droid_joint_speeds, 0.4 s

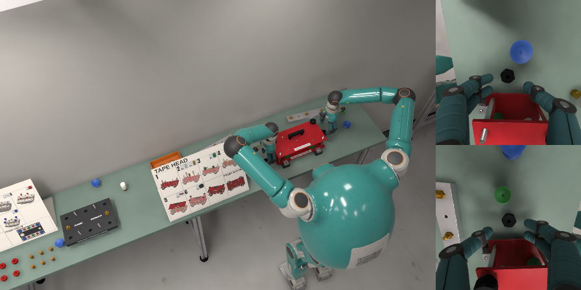R joints 100 67 -93 105 -82 72 57, 461 -217 927, 0 1 -100, -100 0 0, 52, tips 0 -35 145, 12 34 146, -12 33 146. L joints 119 57 -115 113 -76 57 70, 421 149 925, 1 1 -100, 100 1 1, 51, tips 0 35 145, 12 -33 147, -12 -34 147. Torso joints 474. Base. Camera -490 720 2639, 52 -18 -83, -38 -93 -4

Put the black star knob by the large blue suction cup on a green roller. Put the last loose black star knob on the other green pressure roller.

[-0.08, -0.04, -0.03, -0.03, -0.07, -0.08, 0.01, 0.65, 0.000, 0.012, 0.000, 0.000, -0.013, 0.000, 0.000, -0.012, 0.000, -0.05, -0.09, -0.09, -0.04, -0.06, -0.12, 0.04, 0.66, 0.000, -0.013, 0.000, 0.000, 0.014, 0.000, 0.000, 0.015, 0.000, -0.001, 0.000, 0.000, 0.000]
